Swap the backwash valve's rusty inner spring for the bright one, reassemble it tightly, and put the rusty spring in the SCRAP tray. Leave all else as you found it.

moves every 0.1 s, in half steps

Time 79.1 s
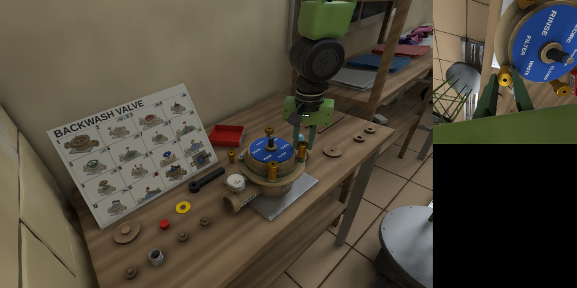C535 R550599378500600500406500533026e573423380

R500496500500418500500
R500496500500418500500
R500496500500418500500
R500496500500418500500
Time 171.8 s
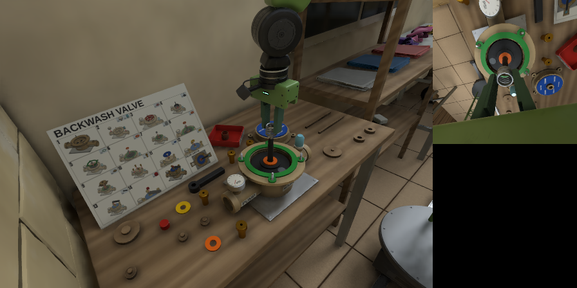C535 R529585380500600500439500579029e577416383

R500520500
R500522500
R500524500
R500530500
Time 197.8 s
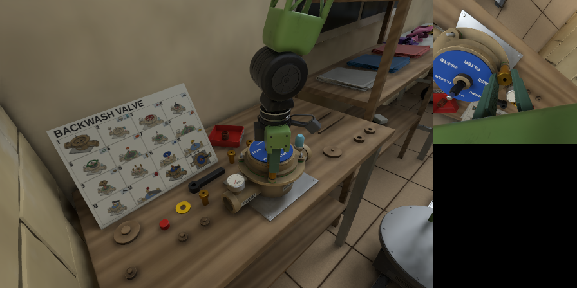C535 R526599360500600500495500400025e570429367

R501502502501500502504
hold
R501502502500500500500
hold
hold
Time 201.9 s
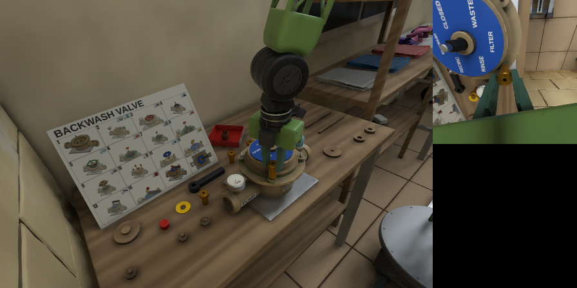C535 R526599360500600500571500430026e570429367

R501502502500584500500
R501502502500572500500
R501502502500542500500
hold
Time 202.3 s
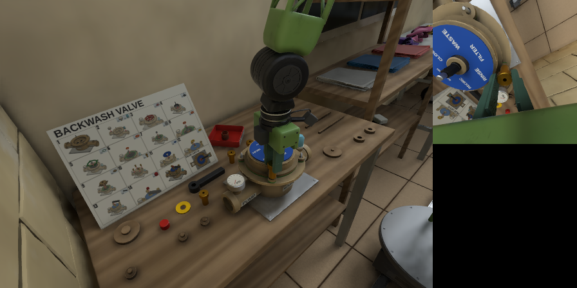C535 R526599360500600500537500407026e570429367

hold
R501502502500466500510
R501502502500432500508
R500500500500418500500
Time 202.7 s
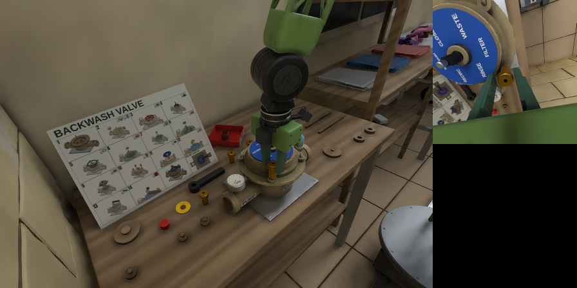C535 R526600360500600500565500424034e570430367

R499498498500418500500
R500500500500418500500
R500500500500418500500
R500500500500418500500
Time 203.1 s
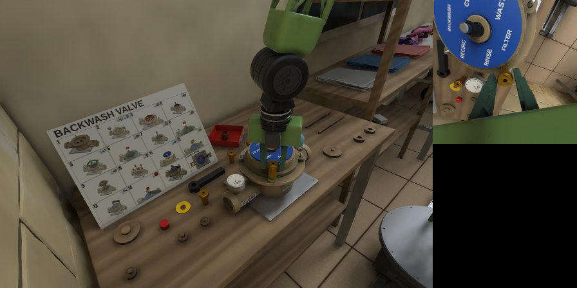C535 R526600360500600500597500476034e570430367

R500500500500418500500
R500500500500418500500
R500500500500420500500
R500500500500420500500
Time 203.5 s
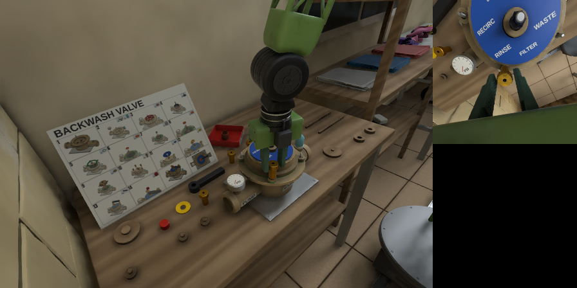C535 R526600360500600500593500536034e570429367

R500500500500418500500
R500500500500418500500
R500500500500418500500
R500500500500418500500
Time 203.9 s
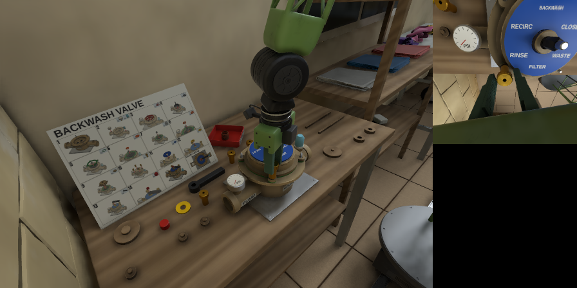C535 R526600360500600500554500584034e570429367

R500500500500418500500
R500500500500418500500
R500500500500418500500
R500500500500418500500
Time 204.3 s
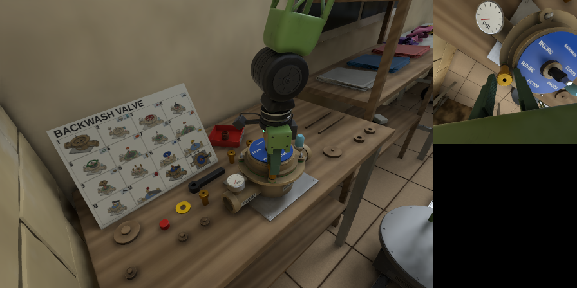C535 R526600360500600500495500600034e570429367

R500500500500420500500
R500500500500420500500
R500500500500418500500
R500500500500418500500
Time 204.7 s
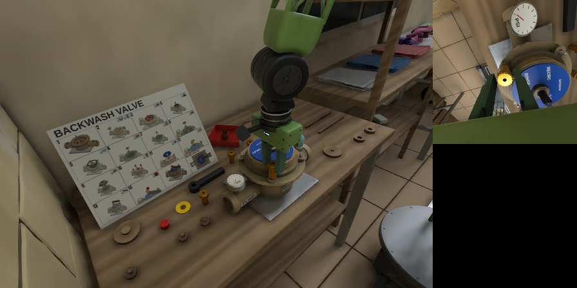C535 R526600360500600500438500579034e570429367

R500500500500418500500
R500500500500418500500
R500500500500418500500
R500500500500418500500
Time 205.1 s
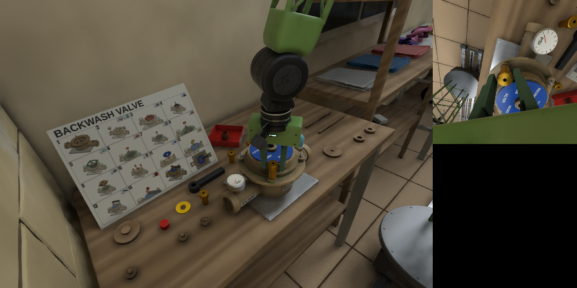C535 R526600360500600500404500528034e570429367

R500500500500418500500
R500500500500418500500
R500500500500420500500
R500500500500420500500
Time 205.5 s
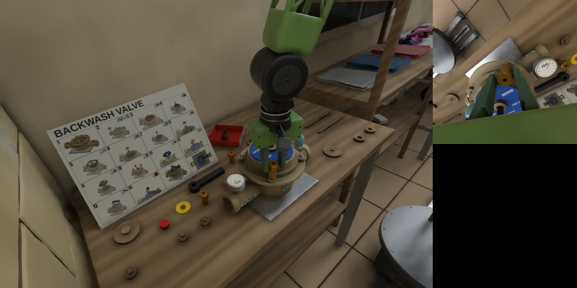C535 R526600360500600500406500467034e570430367

R500500500500418500487
R500500500500460500500
R500500500500528500500
R500500500500570500500
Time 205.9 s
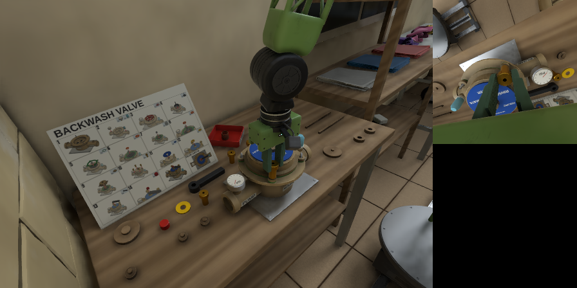C535 R526600360500600500409500459026e570430367

R500500500500582500500
R500500500500584500492
R500500500500582500500
R500500500500582500500
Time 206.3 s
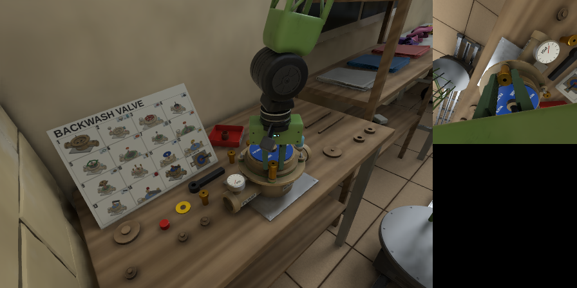C535 R526600360500600500402500520026e570430367

R500500500500582500500
R500500500500582500500
R500500500500582500500
R500500500500580500500
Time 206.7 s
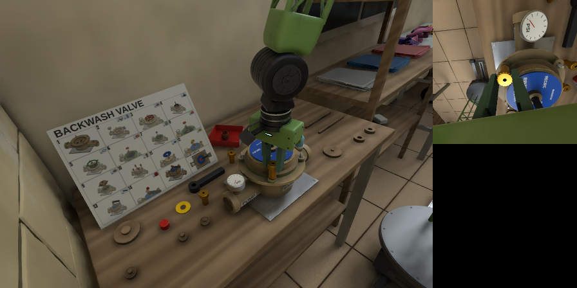C535 R526600360500600500432500573026e570429367

R500500500500580500500
R500500500500582500500
R500500500500582500500
R500500500500582500500
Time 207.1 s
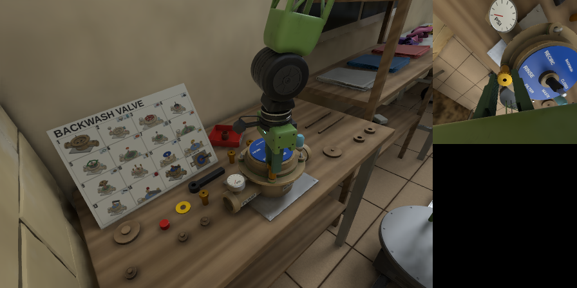C535 R526600360500600500487500599026e570429367

R500500500500582500500
R500500500500582500500
R500500500500582500500
R500500500500582500500
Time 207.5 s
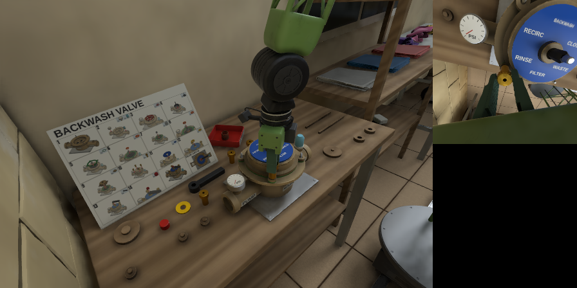C535 R526600360499600500547500588026e570429367

R500500500500582500500
R500500500500582500500
R500500500500582500500
R500500500500582500500
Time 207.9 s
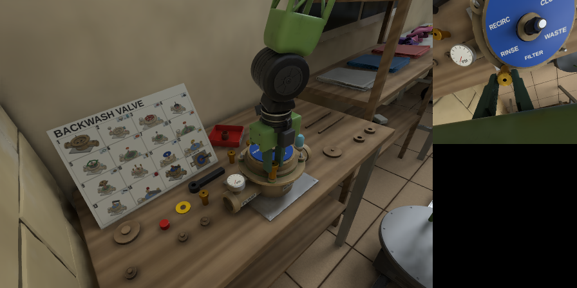C535 R526600360499600500590500544026e570429367

R501500502500582500500
R501500502500582500500
R500500500500582500500
R500500500500582500500
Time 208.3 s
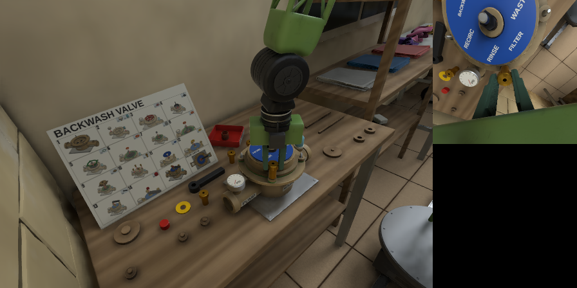C535 R526600360500600500599500484026e570430367

R500500500500582500500
R501500502500580500500
R501500502500580500500
R501500502500582500500
